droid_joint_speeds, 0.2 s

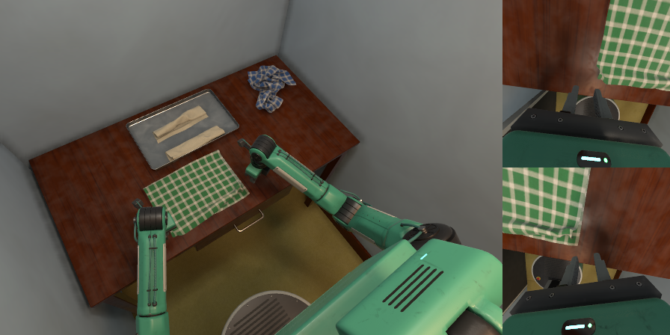R joints 27 17 -25 88 26 -105 3, 603 -218 912, 2 0 -100, 37 -93 0, 30. L joints 26 18 -29 92 26 -102 27, 595 195 911, 9 0 -100, -4 -100 0, 30. Torso joints 809. Base. Camera 204 204 1996, 35 -35 -87, -58 -81 9

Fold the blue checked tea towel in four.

[-0.08, -0.24, -0.13, 0.17, -0.20, -0.09, 0.40, 0.73, -0.08, -0.02, -0.04, 0.16, -0.02, -0.05, 0.05, 0.73, 0.000, 0.000, 0.000, 0.00]
